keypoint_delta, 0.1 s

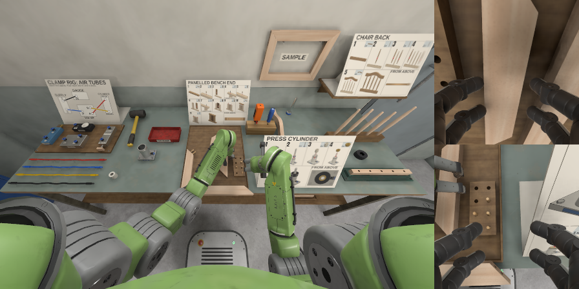R 182 620 321, 0 91 41, 100 0 -1, 53, tips 19 -34 146, 18 35 147, -18 35 147, -18 -34 146. L 37 737 451, 0 97 26, -100 0 -1, 51, tips 19 33 147, 18 -33 147, -18 -32 146, -18 32 147. Base. Head 0 54. Camera 779, 0 81 59, 100 0 0

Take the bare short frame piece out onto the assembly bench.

R501500500495500500504500500t500500500i500500500m500501500 L501500500503500500494501500t500500500i500502500m500500500r500501499 B500500500 E500500
